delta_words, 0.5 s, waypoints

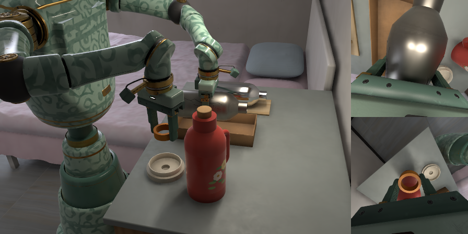R -59 464 721, 1 100 1, -76 0 65, 52. L 78 589 1047, 0 100 1, -28 1 -96, 97. Base. Camera 729, -3 51 86, 100 7 0

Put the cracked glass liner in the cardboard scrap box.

R right 0 tipaway 0 close 3 L right 16 down 43 away 67 tipaway 0 close 6
